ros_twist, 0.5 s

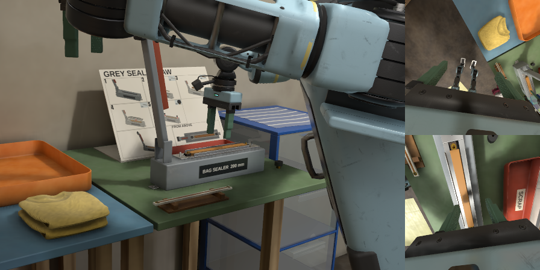R 305 -523 123, 5 4 -100, 75 -66 1, 59. L 495 20 379, 0 0 -100, 0 -100 0, 110. Base. Camera 177 868 441, 12 -97 -23, -99 -13 4

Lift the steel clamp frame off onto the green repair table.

right_twist: {linear: {x: -0.056, y: -0.018, z: -0.001}, angular: {x: -0.04, y: 0.03, z: -0.12}}
right_gripper: {position: 0.059}
left_twist: {linear: {x: 0.000, y: 0.000, z: 0.000}, angular: {x: 0.00, y: 0.00, z: 0.00}}
left_gripper: {position: 0.110}
cmd_vel: {linear: {x: 0.000, y: 0.000}, angular: {z: 0.000}}
